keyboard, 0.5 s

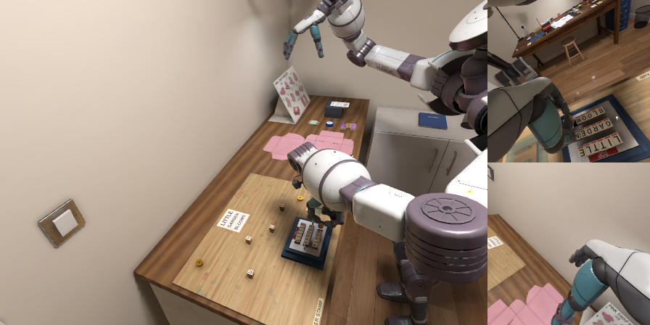R 239 269 1203, 0 100 0, -98 0 18, 119, tips 21 -14 152, 30 130 154, 6 130 155. L 216 707 641, -18 98 -2, -93 -16 34, 3, tips 24 -41 134, 27 -74 135, 9 -55 78. Base. Camera 1644, -5 56 83, 100 8 0

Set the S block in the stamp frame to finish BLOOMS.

L> a2 f16 e1 j3 x3
